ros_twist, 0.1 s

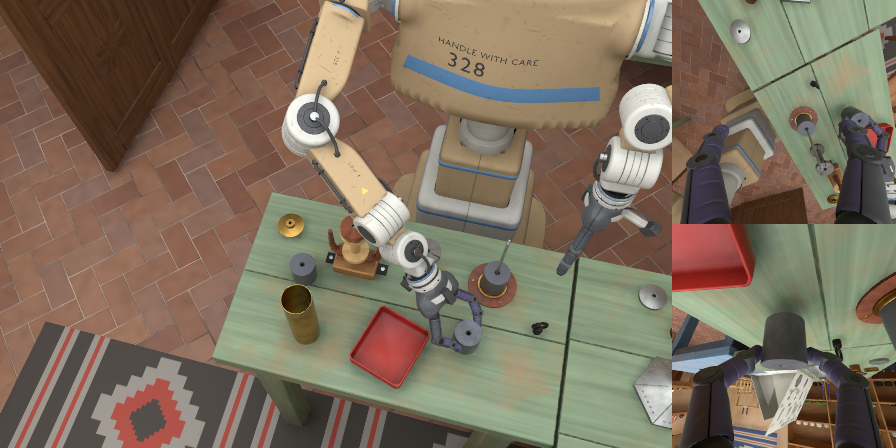R 504 43 70, 28 61 -75, -91 42 0, 45, tips 0 -31 145, 0 31 146. L 346 199 251, 0 0 -100, 92 -40 0, 126, tips 0 75 146, 0 -74 147. Base. Camera 936 -16 1292, -43 -18 -88, -27 96 -6

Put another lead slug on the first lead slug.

right_twist: {linear: {x: -0.069, y: 0.005, z: 0.240}, angular: {x: 0.00, y: 0.00, z: 0.00}}
right_gripper: {position: 0.030}
right_thumb: {thumb_x: 0.000, thumb_y: 0.000, thumb_z: 0.000}
right_index: {index_x: 0.000, index_y: 0.000, index_z: 0.000}
left_twist: {linear: {x: 0.000, y: 0.000, z: 0.000}, angular: {x: 0.00, y: 0.00, z: 0.00}}
left_gripper: {position: 0.126}
left_thumb: {thumb_x: 0.000, thumb_y: 0.000, thumb_z: 0.000}
left_index: {index_x: 0.000, index_y: 0.000, index_z: 0.000}
cmd_vel: {linear: {x: 0.000, y: 0.000}, angular: {z: 0.00}}
